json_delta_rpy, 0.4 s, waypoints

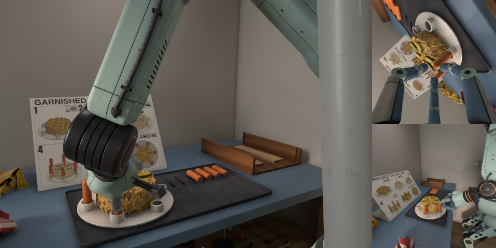R 331 326 112, 76 -28 -59, 0 90 -43, 29, tips 0 -22 147, 20 12 146, -19 12 146. Base. Camera -219 473 352, 85 -49 -19, -49 -87 1

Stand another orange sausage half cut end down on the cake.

{"arm": {"position": {"x": 31.9, "y": -58.0, "z": 19.7}, "rotation": {"roll": 2.9, "pitch": 14.9, "yaw": 2.5}, "thumb": {"thumb_x": 0.0, "thumb_y": -0.3, "thumb_z": 0.1}, "index": {"index_x": 0.2, "index_y": -0.1, "index_z": 0.1}, "middle": {"middle_x": -1.0, "middle_y": 0.0, "middle_z": 0.0}}, "base": {"forward": -0.1, "left": 0.0, "turn_left": 0.0}}
